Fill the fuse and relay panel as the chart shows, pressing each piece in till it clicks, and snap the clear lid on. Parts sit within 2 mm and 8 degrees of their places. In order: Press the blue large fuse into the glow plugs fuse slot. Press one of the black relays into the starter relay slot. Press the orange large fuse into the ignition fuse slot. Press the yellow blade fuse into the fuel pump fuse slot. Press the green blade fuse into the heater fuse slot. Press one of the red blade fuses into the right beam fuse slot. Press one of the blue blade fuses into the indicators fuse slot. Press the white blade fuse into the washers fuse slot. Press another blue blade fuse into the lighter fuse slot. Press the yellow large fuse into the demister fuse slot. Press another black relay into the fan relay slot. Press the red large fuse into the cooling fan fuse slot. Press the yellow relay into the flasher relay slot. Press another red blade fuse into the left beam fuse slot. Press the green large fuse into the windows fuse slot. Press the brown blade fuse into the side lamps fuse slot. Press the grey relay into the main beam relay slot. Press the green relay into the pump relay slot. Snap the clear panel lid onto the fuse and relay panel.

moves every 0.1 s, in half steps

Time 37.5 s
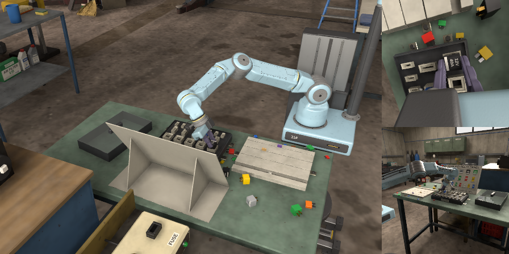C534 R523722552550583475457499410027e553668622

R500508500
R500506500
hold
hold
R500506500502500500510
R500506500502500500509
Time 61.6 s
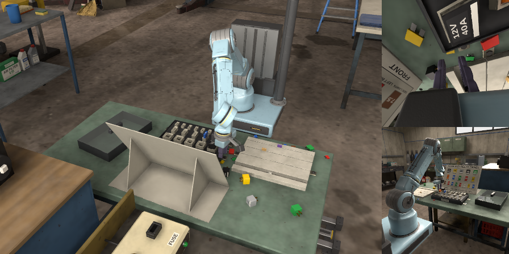C534 R530729534499600502557499582023e532632600

R505524497
R502510500498500500500
R500504500
hold
hold
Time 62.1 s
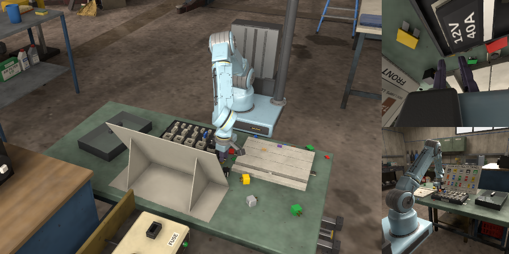C534 R530732533500600500557500582023e532634599

hold
hold
hold
R502500500
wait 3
R498506498500502500500
R498514498
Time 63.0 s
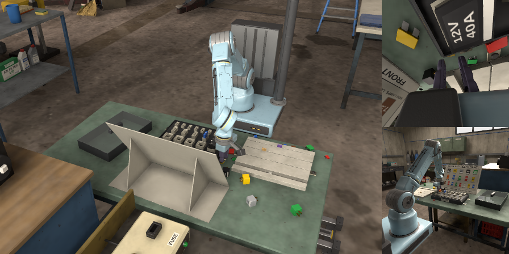C534 R530732533500600500557500582023e532634599

R498516498500502500500
R500512500
R500510500
R500508500
R500506500
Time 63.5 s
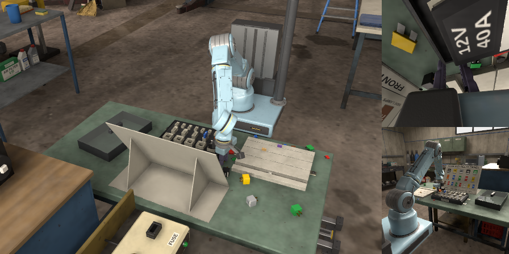C534 R530736533500600500558500581023e532636598

hold
R500502498
R499502494
R499502492
R499504492
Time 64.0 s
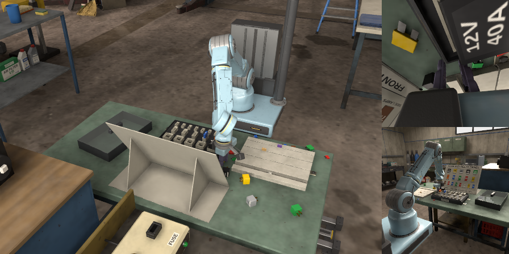C534 R530736532500600501558500581023e531636597

R501506492
hold
R500500498
R500500500500500500477
hold
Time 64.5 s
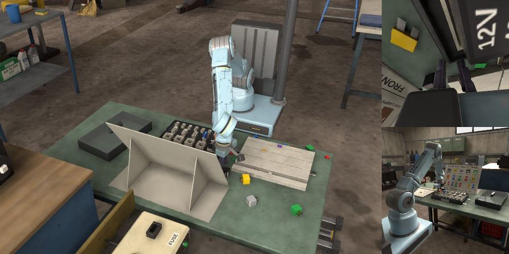C534 R530737531500600500558500581019e532637596

R500500500
hold
hold
hold
R502488498
